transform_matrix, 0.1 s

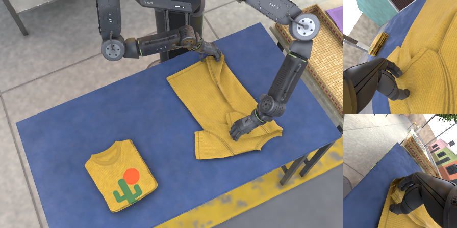R 108 175 805, 12 6 -99, -45 89 0, 44, tips 13 11 105, 17 68 105, 3 68 105, -11 68 102, -23 70 92. L 438 358 808, 13 4 -99, -35 94 0, 39, tips 13 -13 104, 17 -65 105, 4 -65 105, -11 -66 102, -23 -68 92. Base. Camera 1095 270 2268, -42 -12 -90, -20 98 -4
right matrix: -0.883 -0.454 0.117 0.108 -0.450 0.891 0.062 0.175 -0.132 0.002 -0.991 0.805; gripper: 0.044; thumb: 0.013 0.011 0.105; index: 0.017 0.068 0.105; middle: 0.003 0.068 0.105; ring: -0.011 0.068 0.102; little: -0.023 0.070 0.092
left matrix: -0.928 -0.349 0.128 0.438 -0.346 0.937 0.043 0.358 -0.135 -0.004 -0.991 0.808; gripper: 0.039; thumb: 0.013 -0.013 0.104; index: 0.017 -0.065 0.105; middle: 0.004 -0.065 0.105; ring: -0.011 -0.066 0.102; little: -0.023 -0.068 0.092
base: 0.000 0.000 0.000

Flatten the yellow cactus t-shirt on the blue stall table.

right matrix: -0.883 -0.454 0.117 0.108 -0.450 0.891 0.061 0.175 -0.132 0.002 -0.991 0.800; little: -0.023 0.070 0.091
left matrix: -0.936 -0.326 0.132 0.437 -0.323 0.945 0.045 0.357 -0.139 0.000 -0.990 0.799; thumb: 0.013 -0.014 0.104; middle: 0.004 -0.066 0.105
